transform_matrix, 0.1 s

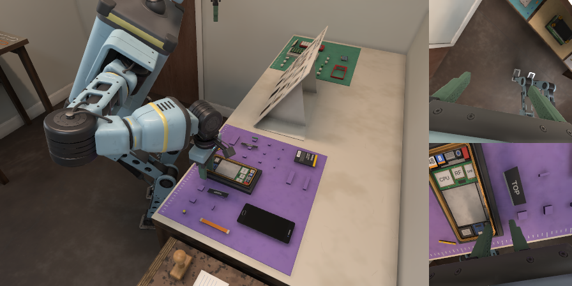R 312 -437 33, 1 0 -100, -46 -89 0, 32. L 345 429 209, 0 0 -100, 0 -100 0, 110. Base. Camera 332 -1022 689, 0 74 -68, 100 0 0
right matrix: 0.887 -0.461 0.005 0.312 -0.461 -0.887 0.003 -0.437 0.003 -0.005 -1.000 0.033; gripper: 0.032
left matrix: 1.000 0.001 0.001 0.345 0.001 -1.000 0.000 0.429 0.001 0.000 -1.000 0.209; gripper: 0.110
base: 0.000 0.000 0.000

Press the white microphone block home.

right matrix: 0.893 -0.449 0.005 0.313 -0.449 -0.893 0.003 -0.436 0.003 -0.005 -1.000 0.031
left matrix: 1.000 0.001 0.000 0.345 0.001 -1.000 0.000 0.429 0.000 0.000 -1.000 0.208
